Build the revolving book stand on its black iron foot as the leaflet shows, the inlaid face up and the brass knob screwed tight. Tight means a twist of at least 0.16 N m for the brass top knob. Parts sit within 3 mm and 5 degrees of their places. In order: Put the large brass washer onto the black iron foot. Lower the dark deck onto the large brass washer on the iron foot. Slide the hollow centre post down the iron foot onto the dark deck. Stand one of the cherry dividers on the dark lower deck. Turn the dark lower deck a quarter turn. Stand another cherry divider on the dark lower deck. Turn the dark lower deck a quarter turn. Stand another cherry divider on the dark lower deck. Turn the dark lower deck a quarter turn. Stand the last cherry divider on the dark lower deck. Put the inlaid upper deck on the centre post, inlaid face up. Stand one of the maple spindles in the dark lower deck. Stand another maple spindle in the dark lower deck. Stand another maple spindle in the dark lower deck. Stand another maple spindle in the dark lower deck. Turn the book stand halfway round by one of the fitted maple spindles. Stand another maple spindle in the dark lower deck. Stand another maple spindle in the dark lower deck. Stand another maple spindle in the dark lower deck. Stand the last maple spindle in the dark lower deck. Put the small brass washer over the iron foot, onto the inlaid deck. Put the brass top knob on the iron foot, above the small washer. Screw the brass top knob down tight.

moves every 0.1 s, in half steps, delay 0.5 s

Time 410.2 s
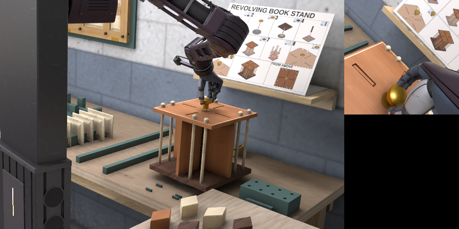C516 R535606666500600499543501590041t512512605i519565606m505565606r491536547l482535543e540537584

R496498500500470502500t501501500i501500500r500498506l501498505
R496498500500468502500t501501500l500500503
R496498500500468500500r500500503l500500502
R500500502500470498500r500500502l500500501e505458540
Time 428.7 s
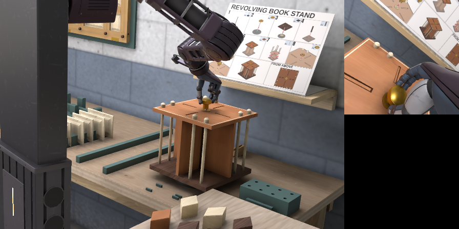C516 R535606666500600500571500570036t513515605i520563605m505563605r492535547l482535543e538542585

R498498500500468502500l501498503
R498498500500470502500l501499503
R496498500500470500500r500500502l500499503
R494500500500470500500e509446545
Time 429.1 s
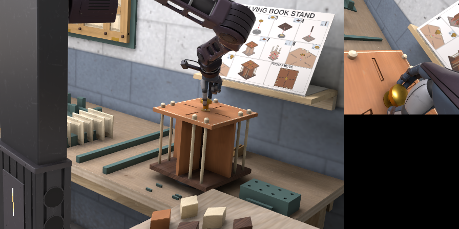C516 R535606666500600499512501599040t512513605i520565605m505565605r492535548l482535544e543530585

R498498500500470500500e505456548
R502498502498468498500r500500501l500500501
R500498502500462498500
R496498498500458500500r500499501
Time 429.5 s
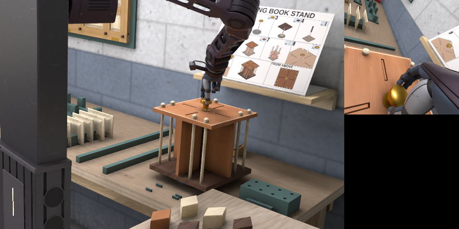C516 R535606666500600500490500599040t512513605i520565605m505565605r492534553l482533548e546522591

R496498496500458502500
R496498500500458500500
R496500502500448500500t500505500i500495500m500495500e491526517
R496500502500422500500
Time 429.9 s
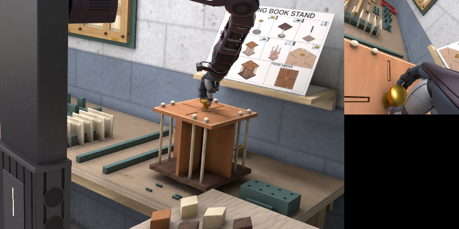C516 R536606666501600499469501595040t512513605i520565605m505565605r492534554l482533550e546519595

R496500502500410500500t500505500i500495500m500495500
R496500500500434500500t500502500i499500500m500501500
R498498498500468500500t500505499i499498499m500499499
R498498498500498500500t500510498i499496499m500497499r500500498l501500498
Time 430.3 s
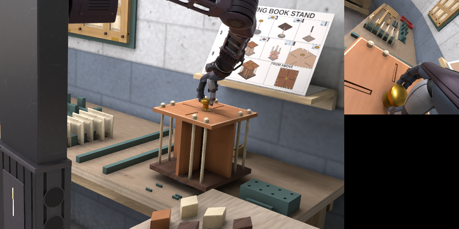C516 R536606666500600500443500582039t512513605i520565605m505565605r492533555l482533550e544527594

R496498498500508500500t500512498i500493499m500494499
Rt500511498r500500497
Rt500512498m500493498l501500498
Ri499494499r500500498
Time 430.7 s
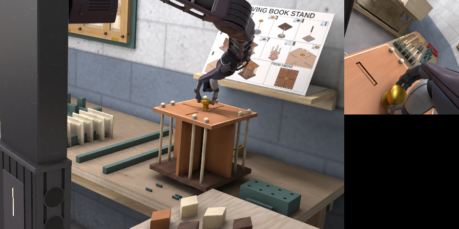C516 R535606666500600500412500548034t513516605i520562606m505562605r492533555l482533550e542531602

Rr500500498l500500498
R498500500500502498500e502492502
R498500500500532498500r500500498l500500498e508488477
R498500500500574498500
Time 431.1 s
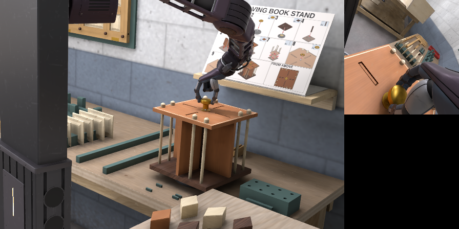C516 R535606666500600500413500550031t512517604i520561605m505561605r492533552l483533548e542531601

R498498500500586500500r500500498l500501498
R498498500502570502500e512470467
R500500500502554500500
R498500502500546500500t503512498r499501499l500501499
R498500502500546498500
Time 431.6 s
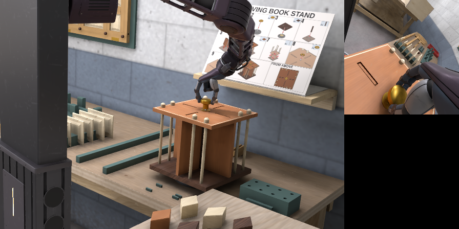C516 R535606666501600500421501561031t512517605i520561605m506561605r492533550l482533545e544528597

R494500500500538502500e508448528
R494500498500532502500e502494498
R496500500500528502500t502512497r500501499l500501500
R498500500500530500500
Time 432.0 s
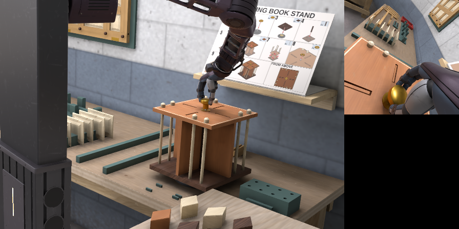C516 R535606666500600500456500590031t512518605i520561605m506562605r492533549l482534544e546522594

R498500500500528500500
R498500500500528498500
R500500500500526498500
R500498500500526500500
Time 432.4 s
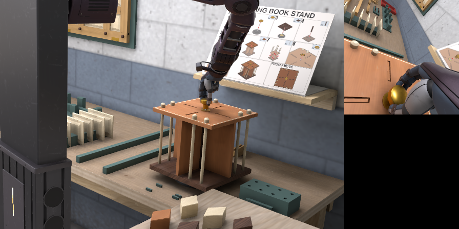C516 R535606666500600500479500598031t511517605i520561605m506561605r491534548l482535543e546518594

R500500500500526500500
R498500500498542500500
R498500500498574500500
R498500500500602498500e468572498
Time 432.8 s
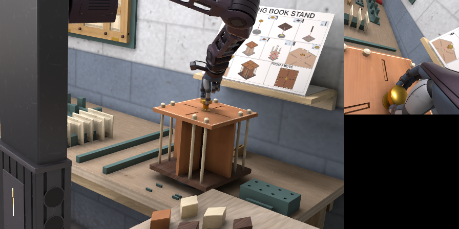C516 R535606666500600500497500600031t512517604i520561605m506561605r492535547l482535543e545527587

R498500500502616498500
R498498500502600498500t501507499i500497499m500497499r500501500
R498498500500564498500t500501500i500499500m500499500r500501500
R498500500498506498500t500498500i500502500m500502500r500499500
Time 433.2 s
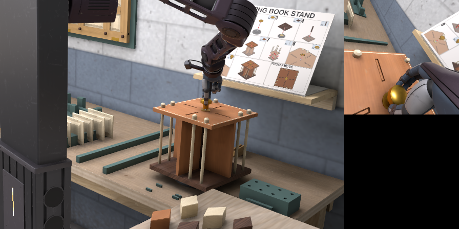C516 R535606666499600499521501598031t513517604i520561605m506561605r492535547l482535543e541535584

R498500500498444500500t500496500i500504500m500504500r500499500e520466477
R498500498500402500500
R498500498500382500500m500502500e539424477
R496498500500392500500r500500502l500500502
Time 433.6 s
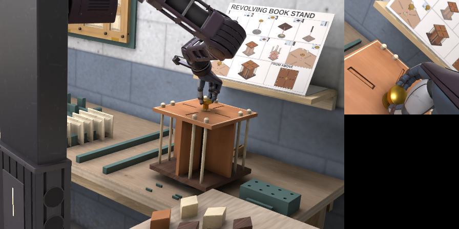C516 R535606666500600500578500563032t513517604i520561605m506561605r492535547l482535543e536546588

R498496502502422502500r500501504l500498504
R498496504502450502500
R498498502500464502500r500500503l500500502
R496498500500466500500l500500501
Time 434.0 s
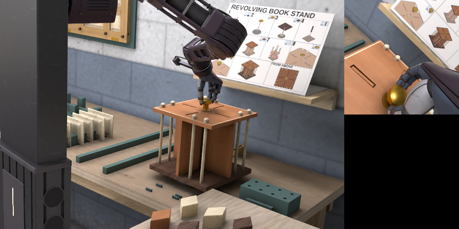C516 R535606666500600499549501587039t513513604i520565605m506565605r492535547l482535543e540538583

R496500500500466500500r500500502l500500501
R496500498500466500500r500500502l500500502
R500498500498466500500e507454540
R502498502500464498500
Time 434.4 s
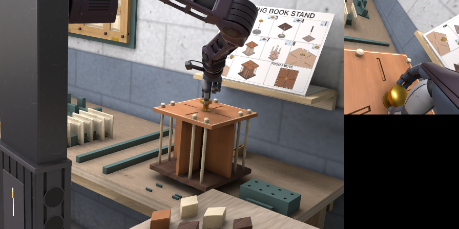C516 R535606666500600500501500600040t513513604i520565605m506565605r492535551l482534547e544527587

R498498502500460500500r500499502l501499502
R496498498500458500500
R496498498500458500500l501499501
R496498500500458500500t500501500i499499500m500499500
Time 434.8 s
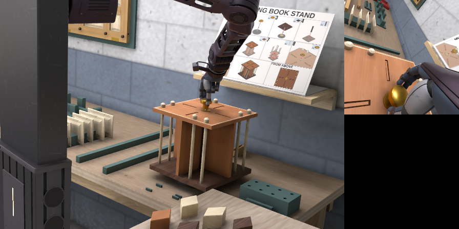C516 R535606666500600500478500598040t513513604i520565605m506565605r492535553l481534548e547518595

R496500502500438500500t500505500i499495500m500495500e490526527
R498500502500410500500
R496500502500416500500t500505500i500498500m499500500
R496498500500450500500t500501500i500501500m500502500
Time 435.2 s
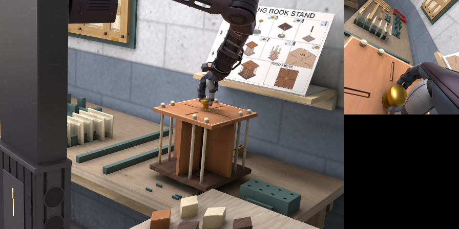C516 R536606666500600500454500589040t513513604i520565605m506565605r492534555l482533550e545525593

R496498498500484500500t500504500i500498500m500498500
R498498498500504500500t500509498i500495499m500495499r500500498l500500498
R498500498500536500500t500510498i500494499m500494499e508490473
R498500500500576498500r500500497
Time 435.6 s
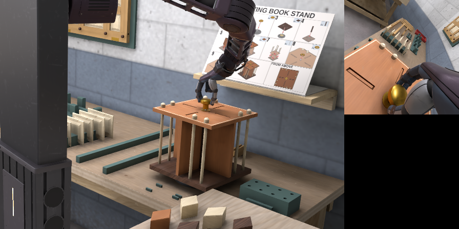C516 R536606666500600500419500558034t513516604i520563605m506562605r492534555l482533550e542530601

R498498500500588498500t501510498i499494499m500494499l501500498
R498498500500570500500t502512498m500493498r500500498
R498500500500550500500r500500498l501500498e509472485
R498500502500544500500i499493499r500500498l500500498
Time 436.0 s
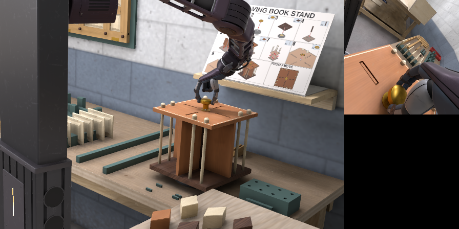C516 R535606666500600500413500550032t513517604i520562605m505562605r492534554l482533549e542530600

R498500500500542500500r500500498
R498500500500540500500
R496500498500536500500i499494499r500500498l500500498e507464514
R494500500500532502500
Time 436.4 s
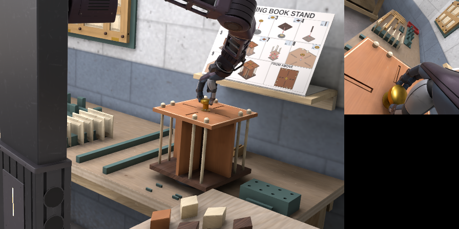C516 R535606666500600500448501585031t512518604i520562605m506562605r492534552l483533547e545525593

R496500500500532502500
R498498500500532500500
R498500500500532498500t504512498r500501499l500501499
R498500500500532498500
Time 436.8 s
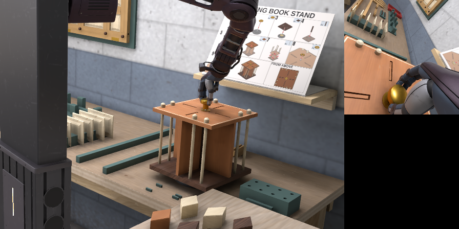C516 R535606666501600500473501596031t513518604i520562605m506562605r492534550l482533545e547517596

R498500500500532498500
R498500500500540500500
R498500500500568500500r499501499l500501500
R498500500500598500500e468568494
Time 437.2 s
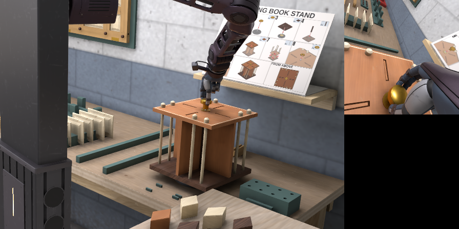C516 R535606666499600500493500600031t512518604i520561605m506562605r492534548l482533544e545525588

R498500500500616498500
R498500500502608498500t501508498i499496499m499496499
R498500500500570498500t500502500i500499500m500499500
R498500500500520498500t500498500i500502500m500502500
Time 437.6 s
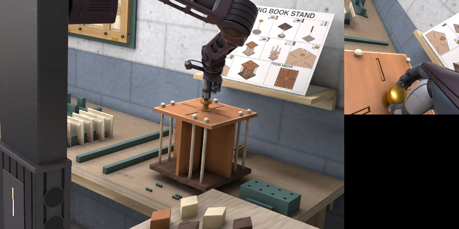C516 R535606666500600499518501598031t513517605i520561605m506561605r492534548l482534543e542534584

R498500500498456500500t500497500i500504500m501504500e517472483
R498500500498408500500t500497500m500504500
R498500498500384500500
R496498500500388500500r500500501l500499502e536424494
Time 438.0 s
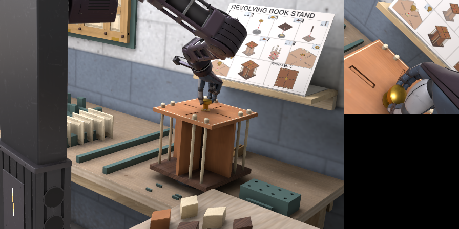C516 R535606666500600500577500564032t514517605i520562605m505561605r491535547l482535543e536546588

R498496502502420502500r500499505l500499503
R500496504502450502500r500500504
R498498502500466502500t499500500r500499502l501498503
R498498500500468500500r500498503l501498503
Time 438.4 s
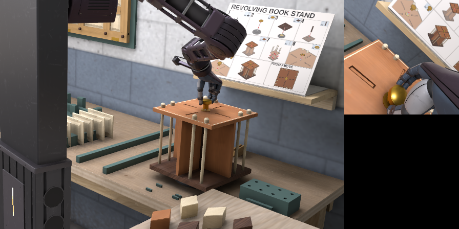C516 R535606666500600499551501586039t513514605i520565605m506565605r491535547l482535543e540538584

R498498500500470500500r500498503
R496498500500470500500e513446539
R494500500500470500500l500500501e510444551
R500500500500470498500r500501501e505458542
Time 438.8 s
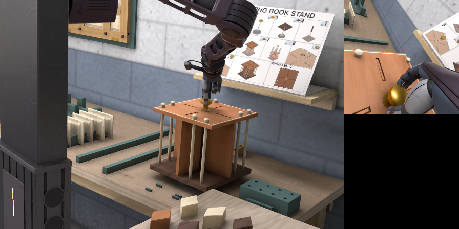C516 R535606666500600500504500600040t513513605i520566605m505566605r491535551l481534546e544528586

R502498502500466498500
R498498500500462500500r500501501l500501501
R496498496500458502500
R496498498500458500500r500500501
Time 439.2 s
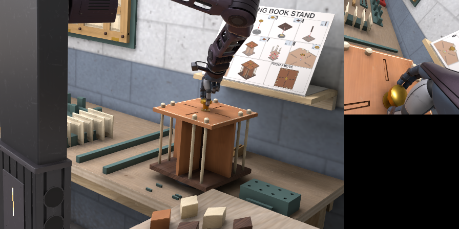C516 R535606666500600500483500599040t512513605i520566605m505566605r491533554l482532548e546519594

R496498500500458500500
R496500502500444500500t500506500i500495500m500495500e492524523
R498500502500418500500
R496498502500412500500i500495500m500495500
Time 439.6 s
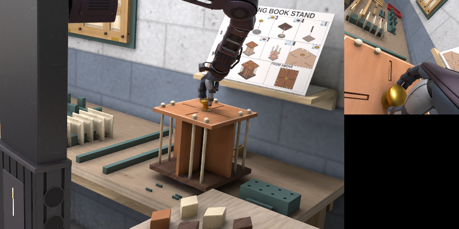C516 R536606666500600500461500592040t512513605i520566605m505566605r491534555l482532549e545523593

R496498500500440500500t500501500i500499500m500499500
Rt500506498i500498499m500498499r500500499
R498500498500502500500t500512497i499496499m500497498r500500498l501500498
R498500498500528498500t500513497i499495499m500495498r500500497
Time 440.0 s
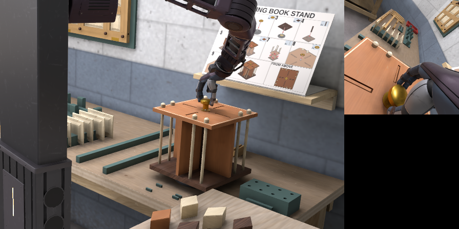C516 R535606666500600500432500574035t512516605i520563605m505564605r492534555l482533550e544529597

R498500500500568498500m500495499e515480453
R496498500500588500500i499494499r500500498l501500498
R496498500500578500500r500500498
R498498502500558500500m500494499r500500498l500500498
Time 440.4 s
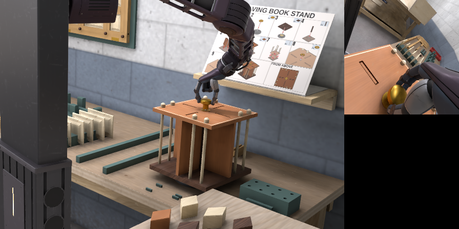C516 R535606666500600500411500546033t513517605i520562605m505562605r492534555l482533550e542531602

R498498502500548500500
R498500502500546500500r500500498l500500498e511444517
R496500500500542500500e509440537
R494498500500534502500e504474506
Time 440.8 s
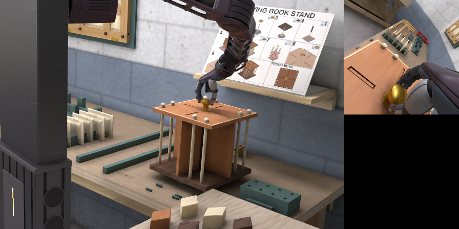C516 R535606666500600500439500579031t512518604i520562605m505562605r492533552l483533547e545526594

R494500500500528502500r500501498l500501499
R498500500500528500500
R500498500500528498500
R500498500500528498500
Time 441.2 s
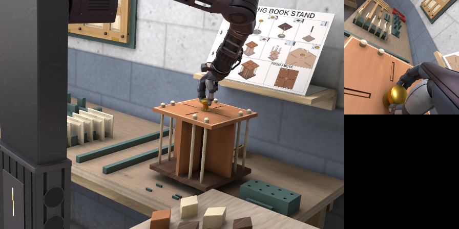C516 R535606666501600500468500595031t512518604i520562605m506562605r492533550l482533545e547517597

R498500500500528500500
R500500500500528500500t503512498r500501499l500501499
R500500500500528500500
R498500500500536500500
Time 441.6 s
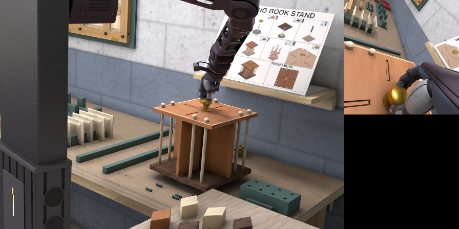C516 R535606666500600500487500599031t511518604i520561605m506562605r492534548l482534544e546523590

R496500500500566500500
R498500500500596500500
R498500500500614498500r499501500e463570519
R498498500500606498500
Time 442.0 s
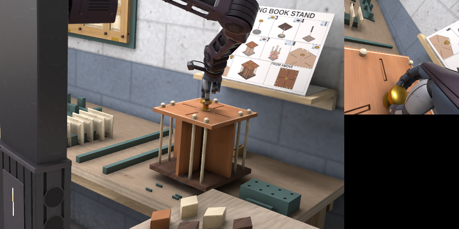C516 R535606666500600500505500600031t512518604i520561605m506562605r492535548l482534543e544530585

R498498500500568498500
hold
hold
hold
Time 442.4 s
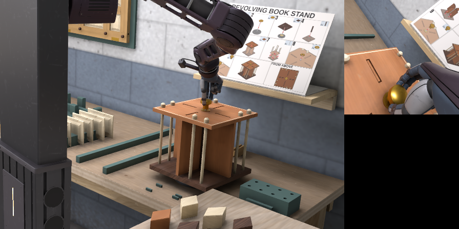C516 R535606666499600500551501586031t513518604i520562605m506562605r492535547l482535543e538542584

R498500500500502500500t500508499i500496500m499497499
R498500502500498500500t500502500i500499500m500499500
R498500500500460500500t500499500i500502500m500502500
R498500500498414500500t500497500i500504500m500504500e530452466
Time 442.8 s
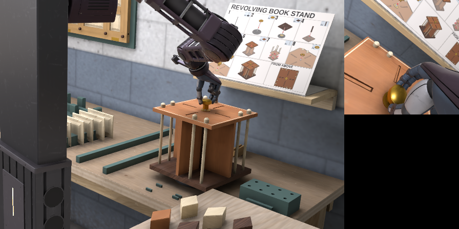C516 R535606666500600500580500560031t513518604i520562605m506562605r491536547l482535543e535546588

R498500500498386500500
R496500500500384500500t499498500i500502500m500502500e539420491
R498496502502410502500t499498500i499500500r500499503l501498502
R498496502502442502500l501498505
